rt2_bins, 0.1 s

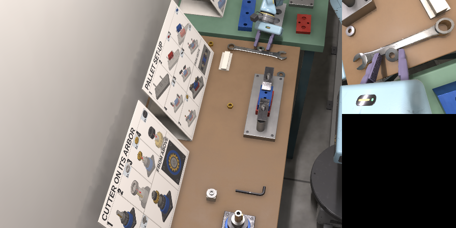R 524 -144 20, 17 77 -61, 97 -25 -4, 40. Base. Camera 419 1350 1617, 19 -56 -81, -97 -22 -7

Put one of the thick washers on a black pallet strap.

0 127 128 128 128 128 128 255 128 128 128
